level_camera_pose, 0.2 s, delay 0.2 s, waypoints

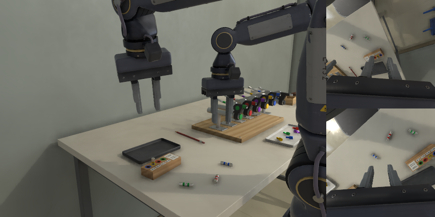R 166 230 739, 0 100 0, -98 0 -20, 32. L -37 143 570, 5 97 22, -97 10 -22, 30. Camera 391, -1 26 97, 100 3 0
R542557435500600500402500480032 L491536393505597522403510478030

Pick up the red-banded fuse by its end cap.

R539572425500600500400500504032 L498543403513592536401513503030
